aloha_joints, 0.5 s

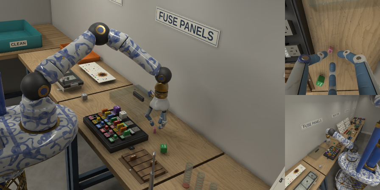R joints -14 58 -49 88 48 58 -14, 562 -154 56, -1 0 -100, 82 -57 -1, 32, tips 0 -24 147, 21 12 147, -21 12 147. Torso joints 540. Base. Camera -242 -1103 874, 52 71 -48, 82 -56 7
[-0.237, 1.004, -0.848, 1.529, 0.839, 1.012, -0.246, 0.22, 0.000, -0.024, 0.147, 0.021, 0.012, 0.147, -0.021, 0.012, 0.147, 0.540, 0.000, 0.000, 0.000]

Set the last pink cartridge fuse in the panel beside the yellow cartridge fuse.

[-0.218, 1.022, -0.816, 1.535, 0.859, 0.969, -0.288, 0.22, 0.000, -0.024, 0.147, 0.021, 0.012, 0.147, -0.020, 0.012, 0.147, 0.540, 0.000, 0.000, 0.000]
